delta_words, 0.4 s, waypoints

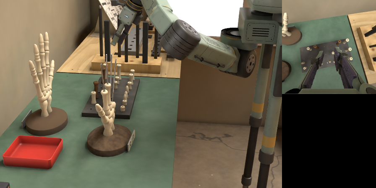R -91 448 1552, -44 88 15, 30 -1 95, 31. Base. Camera 1491, 0 40 92, 100 -1 0

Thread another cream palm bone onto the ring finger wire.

R right 3 down 97 away 131 tipnear 1 cw 4 B500500500
